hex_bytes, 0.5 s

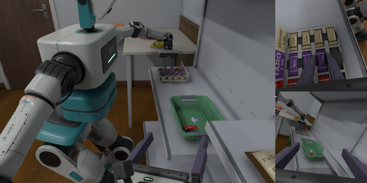R 90 338 346, 45 7 89, 87 -27 -41, 128. L 221 562 1261, 0 85 -53, -100 0 0, 32. Base. Camera 589, 0 50 87, 100 1 0

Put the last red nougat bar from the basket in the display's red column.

8008008008008008000009CC7F775183F7FE77FBFC800800800
